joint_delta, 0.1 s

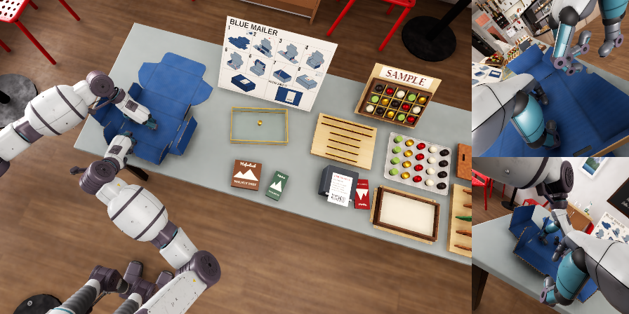R joints 43 20 -57 116 -5 -88 58, 595 63 853, 15 1 -99, 99 3 15, 25, tips 25 26 133, 25 90 135, 9 54 93. L joints 66 27 -55 70 87 -72 -69, 737 70 802, 0 -2 -100, 9 100 -2, 25, tips 24 -27 133, 25 -90 135, 9 -55 93. Torso joints 519. Base. Camera 377 -411 1936, 29 6 -96, 29 -96 2

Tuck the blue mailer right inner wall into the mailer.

R502455472425460522525500t500500500i500500500m500500500 L500495491492485506502508t500500500i497487506m500500500 T499 B500500500
